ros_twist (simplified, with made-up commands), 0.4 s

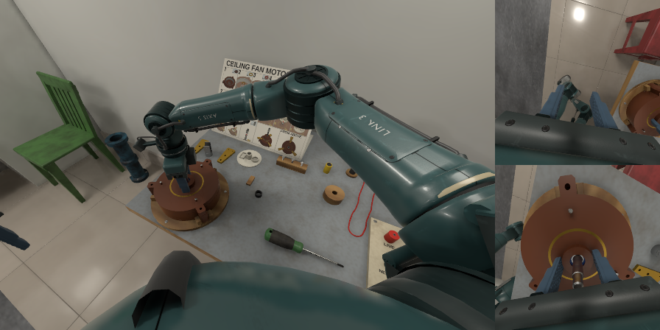R 498 36 78, 1 0 -100, 99 -16 1, 52. L 331 328 182, 0 0 -100, 70 -71 1, 46. Base. Head -18 46. Camera 107 -25 505, 66 -22 -72, -32 -95 0

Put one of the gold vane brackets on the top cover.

right_twist: {linear: {x: 0.000, y: 0.002, z: 0.012}, angular: {x: 0.01, y: 0.00, z: 0.00}}
right_gripper: {position: 0.064}
left_twist: {linear: {x: 0.000, y: 0.000, z: 0.000}, angular: {x: 0.00, y: 0.00, z: 0.00}}
left_gripper: {position: 0.046}
cmd_vel: {linear: {x: 0.000, y: 0.000}, angular: {z: 0.000}}
head: {pan: 0.00, tilt: 0.00}
